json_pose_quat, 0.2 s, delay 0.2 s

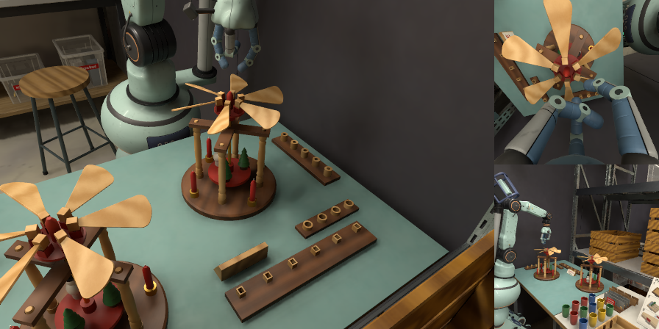R 334 60 1132, -6 -3 -100, -71 71 2, 31, tips 0 28 103, 18 10 147, -18 10 147. Base. Camera 958 -308 1432, -65 44 -62, 53 84 4
{"arm": {"position": [0.334, 0.060, 1.132], "rotation": [0.032, 0.384, -0.923, 0.002], "gripper": 0.031, "thumb": [0.000, 0.028, 0.103], "index": [0.018, 0.010, 0.147], "middle": [-0.018, 0.010, 0.147]}, "base": [0.000, 0.000, 0.000]}

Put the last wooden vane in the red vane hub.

{"arm": {"position": [0.295, 0.061, 1.146], "rotation": [0.027, 0.383, -0.923, 0.005], "gripper": 0.079, "thumb": [0.000, -0.049, 0.147], "index": [0.048, 0.028, 0.147], "middle": [-0.049, 0.028, 0.147]}}
